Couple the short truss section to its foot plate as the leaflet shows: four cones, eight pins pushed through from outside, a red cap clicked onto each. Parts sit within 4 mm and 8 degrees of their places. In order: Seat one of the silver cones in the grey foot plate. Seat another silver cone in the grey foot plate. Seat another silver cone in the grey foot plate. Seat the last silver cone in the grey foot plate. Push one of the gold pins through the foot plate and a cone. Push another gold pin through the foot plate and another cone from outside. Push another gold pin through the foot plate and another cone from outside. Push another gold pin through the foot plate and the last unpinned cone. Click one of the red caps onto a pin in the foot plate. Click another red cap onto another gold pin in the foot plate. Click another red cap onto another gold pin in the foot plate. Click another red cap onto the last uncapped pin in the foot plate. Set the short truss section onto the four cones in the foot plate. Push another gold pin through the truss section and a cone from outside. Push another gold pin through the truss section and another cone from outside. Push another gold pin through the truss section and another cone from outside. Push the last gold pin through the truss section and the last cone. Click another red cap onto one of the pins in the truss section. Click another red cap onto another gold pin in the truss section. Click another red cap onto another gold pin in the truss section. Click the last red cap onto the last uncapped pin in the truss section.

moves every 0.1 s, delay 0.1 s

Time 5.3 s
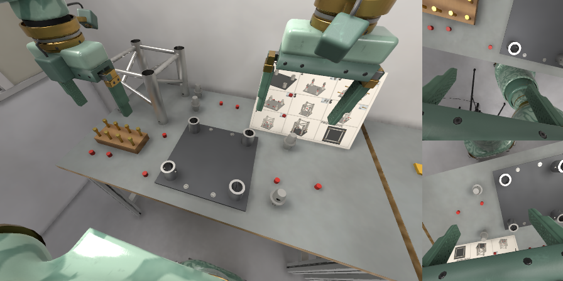C550 R535549306500600500404500530110e595498265 L439559322500600499596500471110e377512286 E517550

hold
E490504
E467513
E442522
E431526
E444522
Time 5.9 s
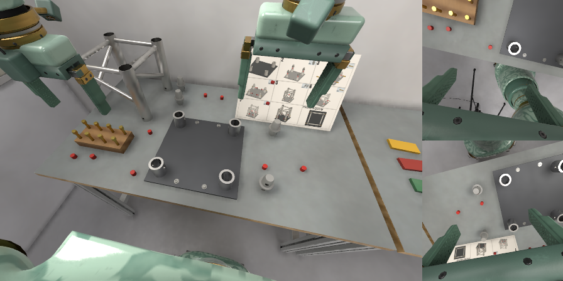C554 R520548312500600500401500511110e587496284 L423558310500600499599500489110e369511264 E507554

hold
hold
hold
hold
hold
hold
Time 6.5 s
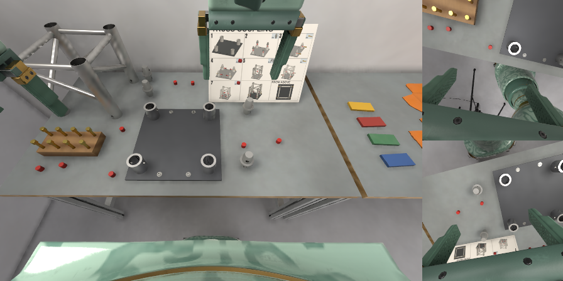C557 R511547315500600500400500500110e581495294 L415557302500600499600500500110e366510249 E500557

hold
B501502500
B505506500
R499500500 L499500500 B510512500
B515518500
B519523500
B523528500
